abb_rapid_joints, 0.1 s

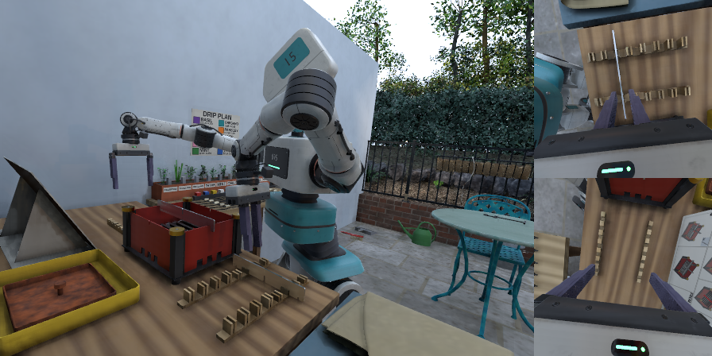R joints 104 24 -107 21 -68 102 -122, 611 -356 168, -7 12 -99, 87 50 0, 128. L joints 125 36 -116 135 -66 78 26, 268 173 101, -9 17 -98, 88 48 0, 28. Torso joints 291. Base. Camera 500 822 387, -37 -92 -14, -93 36 7
T_ROB_R: MoveAbsJ [103.8,24.0,-106.9,21.5,-68.3,102.0,-122.2], vmax, fine, tool0;
T_ROB_R: g_MoveTo 128.0;
T_ROB_L: MoveAbsJ [125.4,36.1,-116.1,135.2,-66.3,78.5,26.2], vmax, fine, tool0;
T_ROB_L: g_MoveTo 27.7;
Set_torso [290.6];
Set_base [0.0,0.0,0.0];

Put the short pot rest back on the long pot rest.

T_ROB_R: MoveAbsJ [103.8,24.0,-106.9,21.4,-68.3,101.9,-122.3], vmax, fine, tool0;
T_ROB_L: MoveAbsJ [124.0,38.4,-119.3,139.4,-70.9,76.8,28.4], vmax, fine, tool0;
